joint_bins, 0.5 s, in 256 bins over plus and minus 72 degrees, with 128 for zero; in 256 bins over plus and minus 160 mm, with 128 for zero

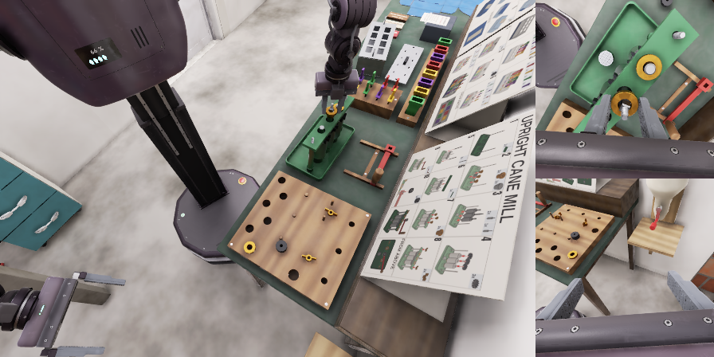R joints 49 87 -88 106 -10 23 55, 462 -283 213, 47 67 -57, 82 -57 0, 110. L joints 61 104 -91 121 -61 -9 -109, 263 448 182, 0 1 -100, 56 83 0, 35. Torso joints 829. Base. Camera 680 18 766, -47 20 -86, 53 84 -9

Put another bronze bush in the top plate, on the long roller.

128 128 128 128 128 128 128 255 126 126 126 126 132 127 127 55 128 128 128 128
